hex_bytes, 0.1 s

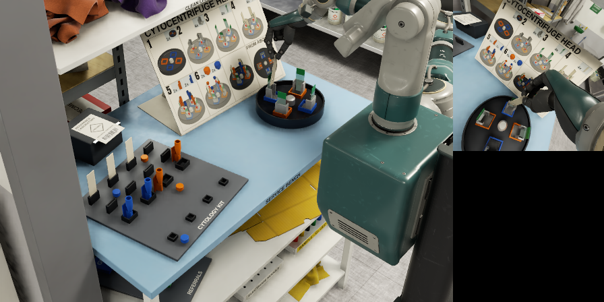R 133 954 1563, -15 98 -16, -87 -6 48, 0, tips 16 41 124, 24 53 125, 6 54 125, -10 42 57, -22 41 52. Base. Camera 1113, 0 64 77, 100 0 0

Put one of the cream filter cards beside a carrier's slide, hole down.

7F98068128067E87F1FFF800800800800800800800800800800800800800800800800800800
